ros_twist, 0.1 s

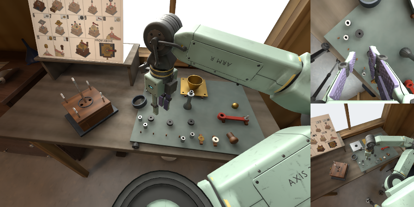R 544 34 118, 1 1 -100, 80 -60 0, 29. Base. Camera 234 10 485, 66 9 -75, 13 -99 0

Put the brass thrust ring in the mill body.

twist: {linear: {x: -0.073, y: -0.216, z: -0.073}, angular: {x: -0.01, y: -0.03, z: -0.77}}
gripper: {position: 0.029}
cmd_vel: {linear: {x: 0.000, y: 0.000}, angular: {z: 0.00}}
